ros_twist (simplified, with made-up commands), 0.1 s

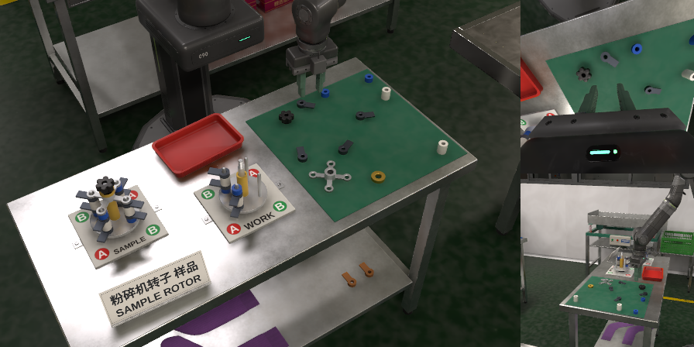R 482 56 804, -1 0 -100, 18 98 -1, 36. Base. Camera 1450 -664 1802, -59 35 -73, 54 84 -3

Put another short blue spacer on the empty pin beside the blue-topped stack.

twist: {linear: {x: -0.112, y: 0.202, z: -0.097}, angular: {x: 0.04, y: -0.01, z: 0.38}}
gripper: {position: 0.036}
cmd_vel: {linear: {x: 0.000, y: 0.000}, angular: {z: 0.00}}
